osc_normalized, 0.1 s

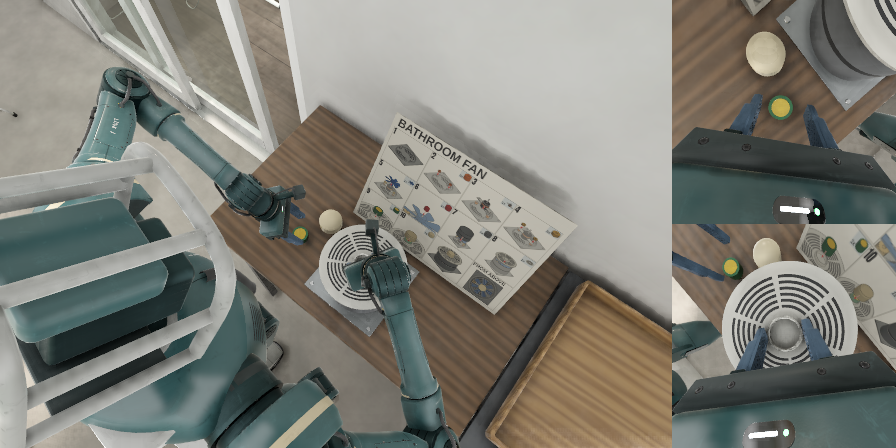R 374 -48 127, 15 42 -89, 93 -36 -1, 48. L 338 137 61, 29 -31 -90, -71 -70 1, 59. Base. Camera 155 -243 1051, 24 30 -92, 73 -68 -4

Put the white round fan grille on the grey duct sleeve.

[0.000, 0.000, 0.000, -0.006, 0.004, 0.000, 0.29, 0.000, 0.000, 0.000, 0.000, 0.000, 0.000, -0.07, 0.000, 0.000, 0.000]
